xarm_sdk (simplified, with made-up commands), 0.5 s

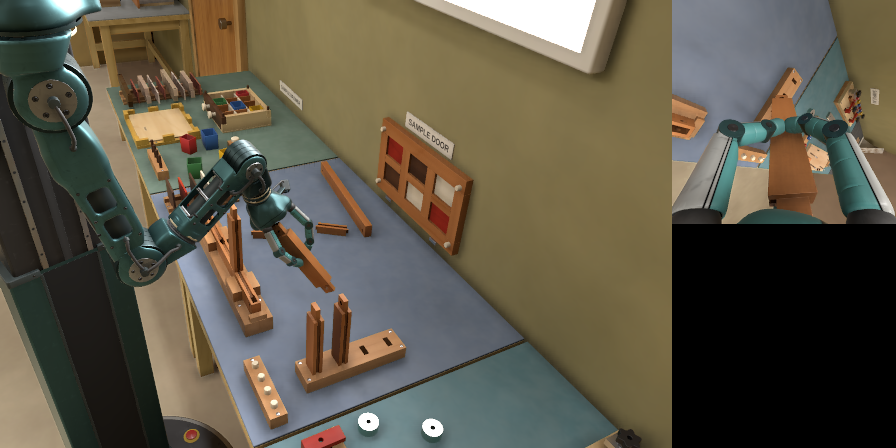R 222 368 226, 55 31 -77, 83 -17 53, 13, tips 0 -7 147, 8 4 147, -25 14 153. Base. Camera 905 -250 939, -57 60 -57, 70 71 4
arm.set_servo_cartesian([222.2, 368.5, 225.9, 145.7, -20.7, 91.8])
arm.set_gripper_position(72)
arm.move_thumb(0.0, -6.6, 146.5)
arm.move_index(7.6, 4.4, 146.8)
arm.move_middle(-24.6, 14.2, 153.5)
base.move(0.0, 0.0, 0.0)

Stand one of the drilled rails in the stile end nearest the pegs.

arm.set_servo_cartesian([164.0, 330.2, 221.0, 170.0, -9.9, 53.5])
arm.set_gripper_position(0)
arm.move_thumb(0.0, 7.5, 136.8)
arm.move_index(-11.4, -7.0, 131.2)
arm.move_middle(13.7, -7.7, 128.2)
base.move(-0.1, 0.0, 0.0)
